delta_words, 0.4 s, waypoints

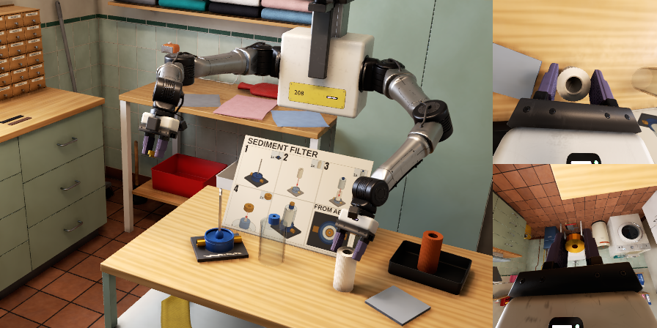R -232 619 1557, -18 91 -38, 92 2 -39, 29. L 302 798 1357, -35 82 -45, -79 0 62, 52. Base. Camera 911, 2 38 92, 100 -5 0

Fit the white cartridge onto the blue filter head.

R right 0 close 12 L up 15 close 14 B500500500
